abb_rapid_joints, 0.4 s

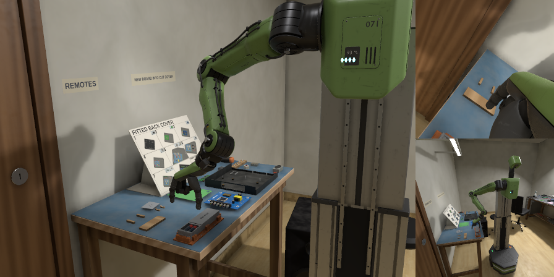R joints -61 60 122 -80 140, 128 -470 111, 1 -5 -100, -2 -100 5, 53, tips 15 1 124, 15 96 126, 6 43 75, -10 41 66. Torso joints 911. Base. Camera 973 80 534, -85 -47 -22, -48 88 -3
MoveAbsJ [-60.9,59.5,121.6,-79.6,140.1], vmax, fine, tool0;
g_MoveTo 53.4;
Set_thumb [15.2,1.4,124.3];
Set_index [15.4,96.3,125.6];
Set_middle [6.1,43.1,74.7];
Set_ring [-9.9,40.5,66.5];
Set_torso [910.9];
Set_base [0.0,0.0,0.0];

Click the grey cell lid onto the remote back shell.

MoveAbsJ [-60.5,58.4,101.2,-59.5,139.2], vmax, fine, tool0;
g_MoveTo 37.5;
Set_thumb [15.3,11.4,112.3];
Set_index [15.4,84.0,115.1];
Set_middle [6.0,43.6,74.9];
Set_ring [-10.0,39.9,66.7];
